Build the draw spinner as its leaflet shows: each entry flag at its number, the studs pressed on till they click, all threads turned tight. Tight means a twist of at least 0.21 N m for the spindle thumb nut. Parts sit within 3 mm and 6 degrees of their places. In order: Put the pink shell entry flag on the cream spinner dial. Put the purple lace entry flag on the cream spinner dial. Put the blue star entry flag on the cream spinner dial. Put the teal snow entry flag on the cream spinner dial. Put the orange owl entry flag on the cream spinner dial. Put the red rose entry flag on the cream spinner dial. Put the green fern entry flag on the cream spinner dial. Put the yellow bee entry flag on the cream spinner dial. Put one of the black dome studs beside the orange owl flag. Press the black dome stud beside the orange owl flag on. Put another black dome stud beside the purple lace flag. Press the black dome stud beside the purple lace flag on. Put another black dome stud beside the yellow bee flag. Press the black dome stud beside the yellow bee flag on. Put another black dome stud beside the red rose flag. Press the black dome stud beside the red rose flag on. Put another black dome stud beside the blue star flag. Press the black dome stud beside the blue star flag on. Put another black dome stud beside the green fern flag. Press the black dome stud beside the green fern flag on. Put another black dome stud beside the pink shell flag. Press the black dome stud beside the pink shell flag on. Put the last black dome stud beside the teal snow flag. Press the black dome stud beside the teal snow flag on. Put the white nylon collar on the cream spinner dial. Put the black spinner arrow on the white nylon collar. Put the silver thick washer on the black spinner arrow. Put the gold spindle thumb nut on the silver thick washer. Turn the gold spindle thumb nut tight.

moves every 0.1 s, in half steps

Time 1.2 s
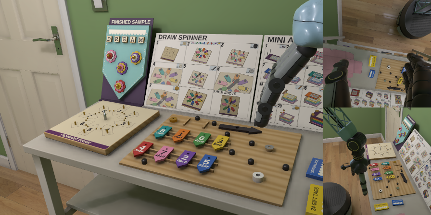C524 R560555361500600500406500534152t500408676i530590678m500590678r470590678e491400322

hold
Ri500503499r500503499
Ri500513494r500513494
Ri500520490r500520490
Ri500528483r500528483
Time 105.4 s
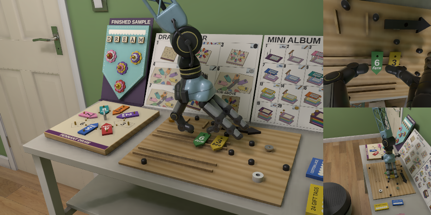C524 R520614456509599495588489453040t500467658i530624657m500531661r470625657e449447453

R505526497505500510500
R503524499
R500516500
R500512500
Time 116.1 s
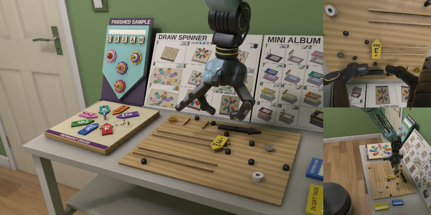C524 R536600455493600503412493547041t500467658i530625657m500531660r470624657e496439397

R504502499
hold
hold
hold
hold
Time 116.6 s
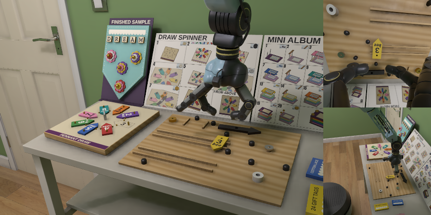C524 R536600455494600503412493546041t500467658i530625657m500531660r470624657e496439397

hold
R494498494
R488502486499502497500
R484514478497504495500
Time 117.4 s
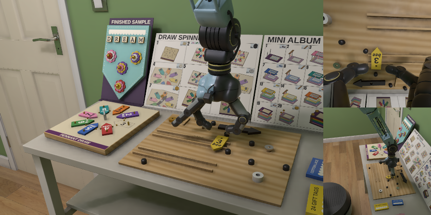C524 R532610450498600501413497549041t500467658i530625657m500531660r470624657e495441401

R501528498
R499512502
hold
hold
hold
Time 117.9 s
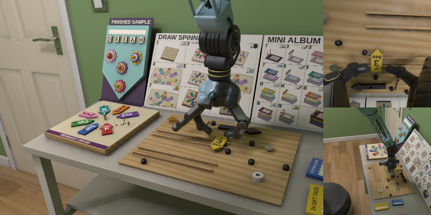C524 R532613450498600501413498549041t500467658i530625657m500531660r470624657e495445402

R500498500498500499500
hold
R500500500
hold
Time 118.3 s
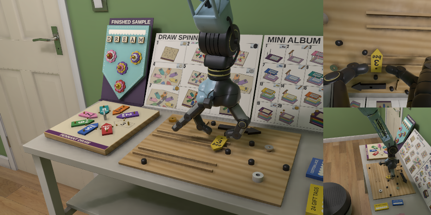C524 R532613450498600500413498549041t500467658i530625657m500531660r470624657e494444402

hold
hold
R498508499
R499516497
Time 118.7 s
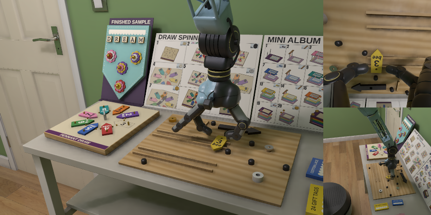C524 R532614450498600500413498549041t500467658i530625657m500531660r470624657e494445402

R501522498
R502522501t500502500m500498500
R499518502m500499500
R497514501t500503499i500498502m500496499r500496503
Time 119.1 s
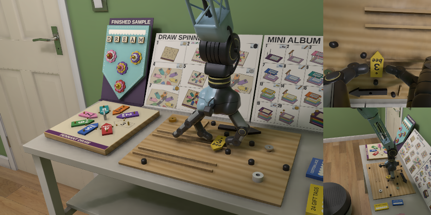C524 R532618450498600500413498549038t500468658i530625657m500530660r470624657e495449403

Rt500502500i500500499m500498500r500501500
Ri500499500m500498499r500500501
Ri500502498m500499500r500502499
R500500500t500503500m500496500
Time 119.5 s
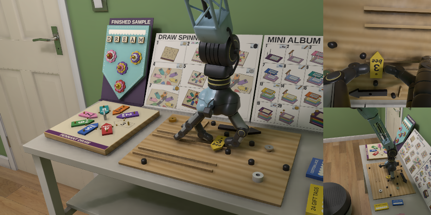C524 R532619450498600501413498549034t500470658i530620661m500528659r470624657e495450403

Rt500504500m500496501
Rt500504500m500496501
Rt500504500i500503497m500496500
Rt500499500m500499500
Rt500500499i500501499m500496498r500498501
Rt500501498i500497503m500495497r500494505
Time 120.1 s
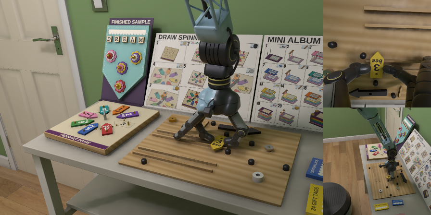C524 R532619450498600501413498549028t500472658i530621660m500524660r470624658e495450403

Rt500503498i500494505m500495498r500493506
Ri500493505r500492506
Ri500494505r500492506
Ri500495504r500492506
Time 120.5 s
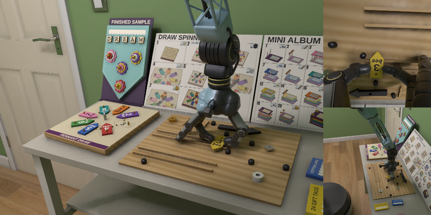C524 R532619450498600501413498549026t500473657i530614666m500523659r470613666e495450403

Ri500494504r500492505
Ri500497502r500493505
hold
R500498500i500504497r500495502
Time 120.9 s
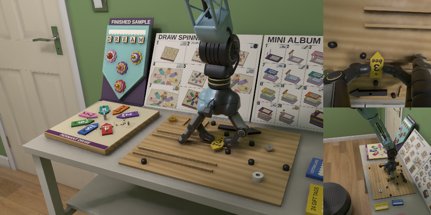C524 R532619450498600501413498549026t500473657i530606671m500523659r470606671e495450403

R500494500r500499500
R500488500t500503499r500499500
R500478500m500495499r500497502
R496468501500502500500
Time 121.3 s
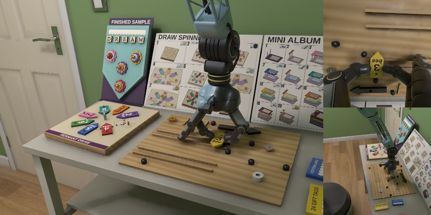C524 R532615450498600501413498549026t500473658i530606672m500522660r470603673e495447403

R480452508502512501500
R460440521502524501500
R429448538499544502500
R401468552499560502500
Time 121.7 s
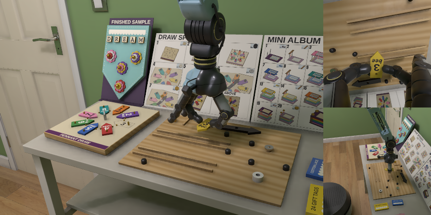C524 R520605456498600502428497569026t500473658i530606672m500522660r470600674e490435408

R388486561501568503500
R388494561501568503500
R389498559501568503500
R387500558501568503500
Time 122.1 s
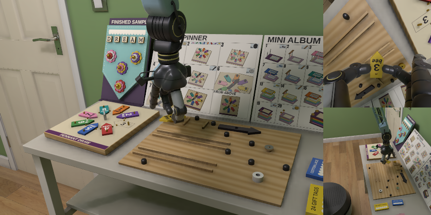C524 R499603467499600504465496594026t500473658i530606672m500522660r470600674e474427427

R386500560501570503500
R386500560500570500500
R387504558500568500500
R389508559502566501500
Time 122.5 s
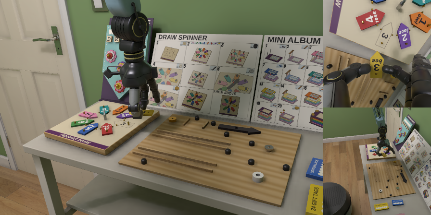C524 R471604481501600505523495597026t500473658i530606672m500522660r470600674e453424445

R404518551502558501500
R423528538502546501500
R452532525501528498500
R479528512500512500500
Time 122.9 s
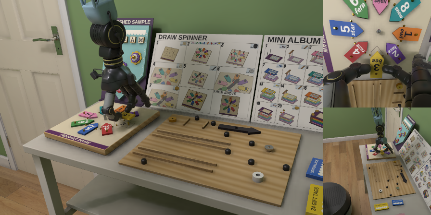C524 R457610488503600505551494586026t500473658i530606672m500522660r470600674e436429457

R492518504500504500500
hold
R500498500
R500498500502500501500
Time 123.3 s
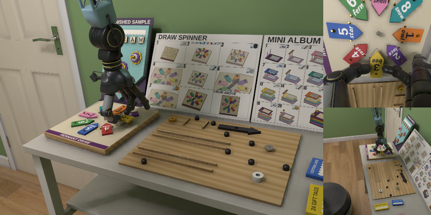C524 R457611488503600505552494585026t500473658i530606672m500522660r470600674e435431458

hold
hold
hold
R500504500504500495500
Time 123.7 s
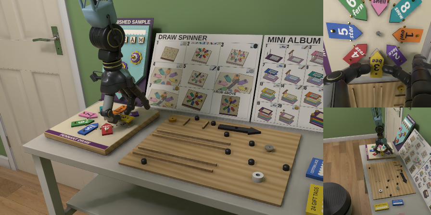C524 R457611488503600506552493585026t500473658i530606672m500522660r470600674e436431457

R500506500507500492500
R498510499506500494500
R500510500
R500510500
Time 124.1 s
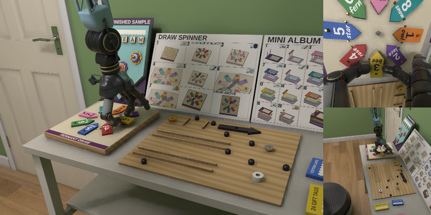C524 R457613488507599509552488585026t500473658i530606672m500522660r470600674e436432458

R500510500
hold
Rm500494497
hold
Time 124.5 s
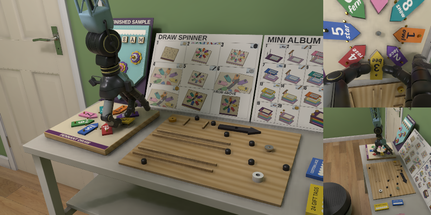C524 R457614488507599509552488585026t500473658i530606672m500522660r470600674e436433458

hold
hold
R501494498
R501488498
R502484501
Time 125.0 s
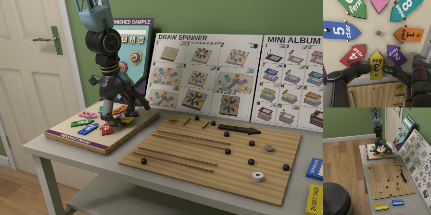C524 R457613488507599509552488585026t500473658i530606672m500522660r470600674e436432457

R499486502
R499490502
hold
hold
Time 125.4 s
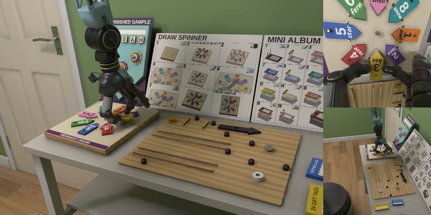C524 R457611488507599509552488585026t500473658i530606672m500522660r470600674e435430457

hold
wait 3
R500486500
R505470497500498500500
R525454487499486502500
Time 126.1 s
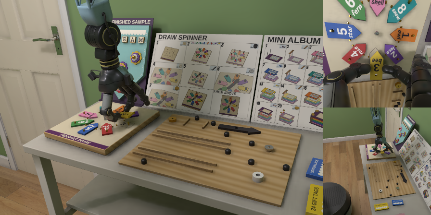C524 R457608488507599510551488585026t500473658i530606672m500522660r470600674e435427456

R547450473501472503500
R569464463503460505500e593468433
R576482459502454507500e604488426
R581490459502450507500e605500422
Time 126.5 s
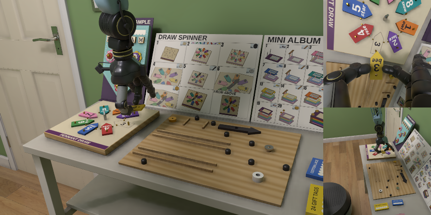C524 R470600482502599512527488596026t500473658i530606672m500522660r470600674e452420444

R584494455502448507500e599506420
R587498452501446509500e593516421
R594500450501442509500e593524414
R606500446499436508500
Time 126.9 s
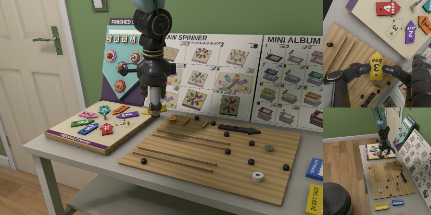C524 R485600474492599511493488599026t500473658i530606672m500522660r470600674e472423428

R614500440499432510500
R616500439497430510500
R615506443495428509500
R610516445495430509500
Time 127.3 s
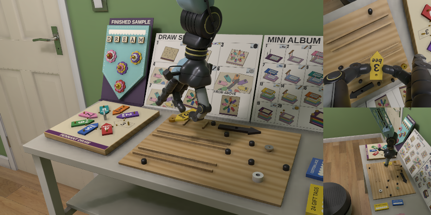C524 R513600460480598501439487578026t500473658i530606672m500522660r470600674e488433411

R598532450494438506500
R576552459495454503500
R545558477497470501500
R520550492498486499500
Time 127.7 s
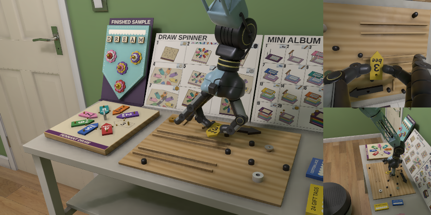C524 R530609450477597490416485552026t500473658i530606672m500522660r470600674e494452405

R506534500499496497500
R499524502
R497518501501500498500
R498516499
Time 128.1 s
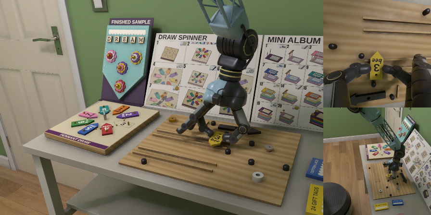C524 R530616450478597489415486550026t500473658i530606672m500522660r470600674e493458406

R500512500t500502500i500503498m500497498
Rt500501500i500501500m500499500
R499502502t500499500m500501500
hold
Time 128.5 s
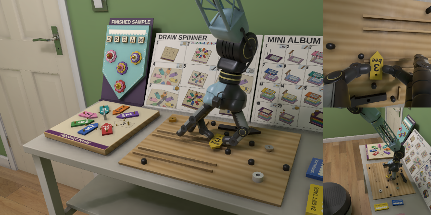C524 R530617450478597489415486550026t500473658i530606672m500522660r470600674e493460406

Rt500498500i500499500m500502500
Rt500496500i500508495m500505500r500510494
Rt500494500i500513491m500508500r500515490
Rt500496500i500513491r500516490
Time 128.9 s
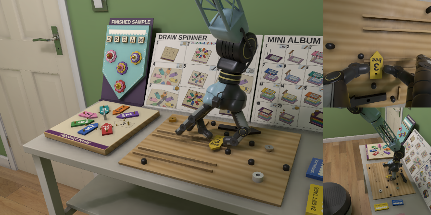C524 R530617451478597490415486550034t500469658i530613667m500527660r470608669e493460407

Ri500510492r500514489
Rt500499500i500505496r500510492
Ri500505496r500507494
Ri500504496
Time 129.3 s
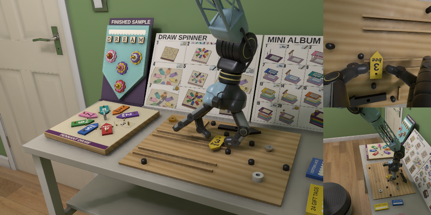C524 R530617451478597490415486550041t500467658i530621660m500531660r470623659e493460407

hold
Ri500504496
Ri500503497
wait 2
R500486500i500503497
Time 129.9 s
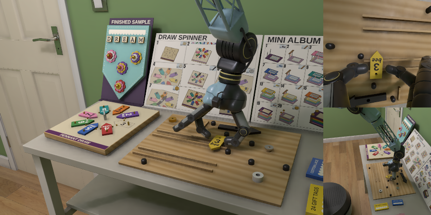C524 R530617450478597489415486550041t500467658i530620661m500531660r470624657e493460407

R500474500
R500468500i500503497
R498472499i500503497
R500482500i500503497
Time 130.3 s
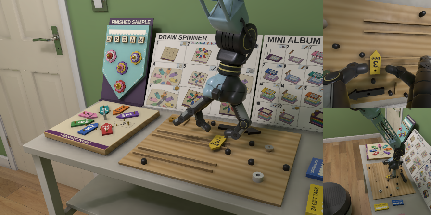C524 R530611451479597490415487550041t500467658i530618663m500531660r470624657e493454406

Ri500507494
hold
Ri500508493
Ri500503497
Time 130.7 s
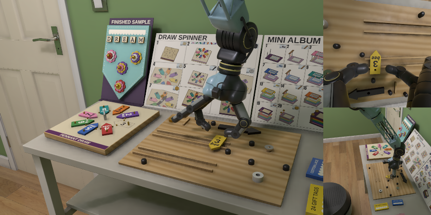C524 R530611450478597490415486550041t500467658i530624657m500531660r470624657e493453406

hold
hold
R500486500
R500470500503500499500
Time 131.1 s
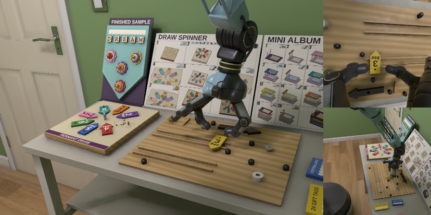C524 R530610450478597489415486550041t500467658i530625657m500531660r470624657e493452406

R504446506506500494500
R508436513510498489500
R512454521514498483500
R512484521516500484500
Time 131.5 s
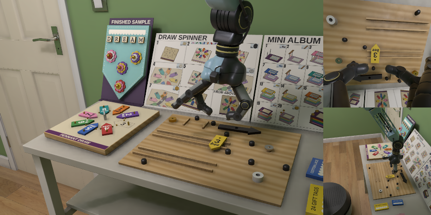C524 R533599454488599498413491549041t500467658i530625657m500531660r470624657e493439404

R512502516513500487500
R510506509507500490500
R503506505504500495500
hold
